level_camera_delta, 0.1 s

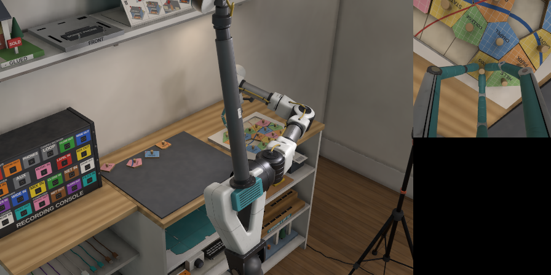R 131 1299 2153, 0 100 0, -60 0 -80, 13, tips 0 -14 199, 11 6 199, -11 7 199. Base. Camera 1332, 0 53 85, 100 0 0

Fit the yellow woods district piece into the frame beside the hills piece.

R496485498500500500517t500491500i509505500m493504500 B500500500
